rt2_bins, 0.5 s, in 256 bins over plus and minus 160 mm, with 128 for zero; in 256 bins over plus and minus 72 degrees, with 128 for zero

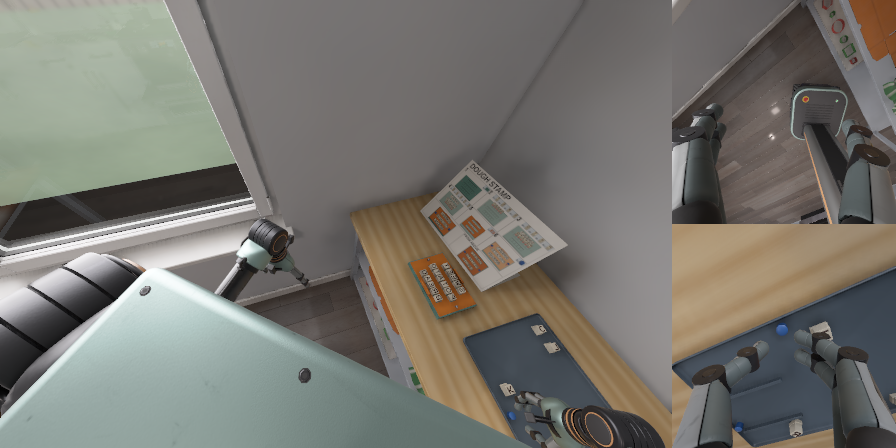R 250 -459 75, 0 0 -100, 95 30 0, 27, tips 0 -25 146, 12 19 147, -12 19 147. L 322 290 154, 0 0 -100, 0 -100 0, 126, tips 0 75 145, 12 -74 147, -12 -74 147. Base. Camera 118 27 844, 54 23 -81, 39 -92 0

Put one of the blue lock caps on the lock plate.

0 126 127 122 128 128 129 210 128 135 129 128 129 128 128 129 128 128 128 128 128 128 128 0 128 128 128 128 128 128 128 128 128 128 128 128
